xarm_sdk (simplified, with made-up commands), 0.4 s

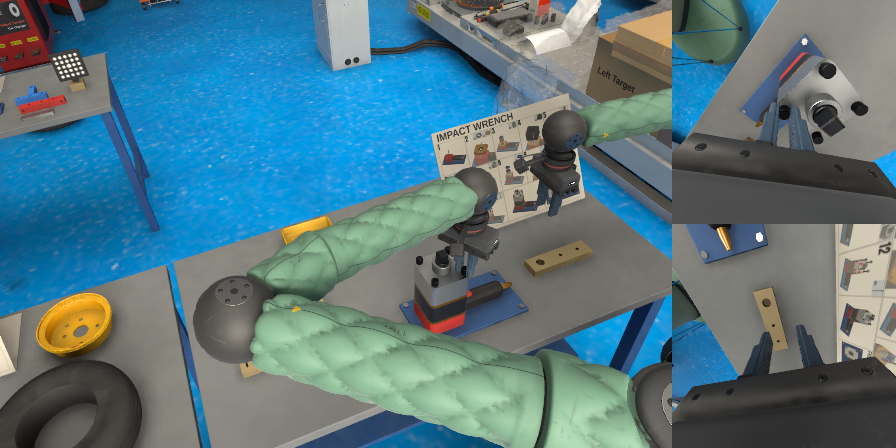R 611 -196 171, 0 0 -100, 98 -19 0, 34. L 559 107 192, 0 0 -100, 95 33 0, 15. Camera 3 675 1035, 66 -33 -67, -52 -85 -9
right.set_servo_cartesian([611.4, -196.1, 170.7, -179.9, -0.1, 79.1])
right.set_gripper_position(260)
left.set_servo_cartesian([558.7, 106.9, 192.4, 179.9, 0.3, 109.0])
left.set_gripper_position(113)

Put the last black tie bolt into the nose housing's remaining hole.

right.set_servo_cartesian([611.3, -196.2, 170.6, -179.9, -0.1, 79.1])
left.set_servo_cartesian([558.9, 107.8, 192.1, 179.9, 0.2, 121.0])
left.set_gripper_position(229)
